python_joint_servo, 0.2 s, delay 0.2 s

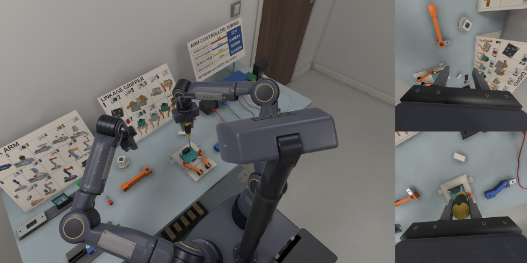R joints 13 31 41 85 141 -81 51, 495 -170 193, 2 -1 -100, -29 -96 0, 33. L joints 24 63 100 82 96 -96 134, 551 77 255, 34 -27 -90, 91 -16 39, 55. Torso joints 498. Base. Camera -112 228 1007, 52 -39 -76, -66 -75 -6
right.servo_j([0.235, 0.539, 0.707, 1.478, 2.458, -1.421, 0.882])
right.gripper.move(0.033)
left.servo_j([0.420, 1.104, 1.748, 1.431, 1.682, -1.676, 2.346])
left.gripper.move(0.055)
torso.move(0.498)
base.move(0.000, 0.000, 0.000)

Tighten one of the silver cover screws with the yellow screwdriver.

right.servo_j([0.098, 0.514, 0.507, 1.464, 2.540, -1.396, 1.802])
right.gripper.move(0.000)
left.servo_j([0.419, 1.104, 1.748, 1.430, 1.682, -1.677, 2.345])
